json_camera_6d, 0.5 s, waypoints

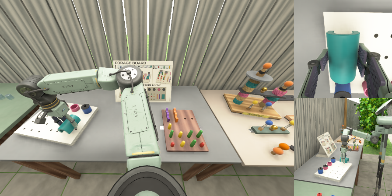R -420 138 548, 1 74 67, -98 -11 13, 56. Base. Head 0 42. Camera 553, 0 -74 -67
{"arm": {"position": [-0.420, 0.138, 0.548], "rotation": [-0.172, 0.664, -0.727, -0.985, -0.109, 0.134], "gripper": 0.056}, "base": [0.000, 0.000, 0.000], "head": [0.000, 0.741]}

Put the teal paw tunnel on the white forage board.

{"arm": {"position": [-0.427, 0.146, 0.556], "rotation": [-0.173, 0.667, -0.725, -0.985, -0.116, 0.129], "gripper": 0.047}, "base": [0.000, 0.000, 0.000], "head": [0.002, 0.741]}
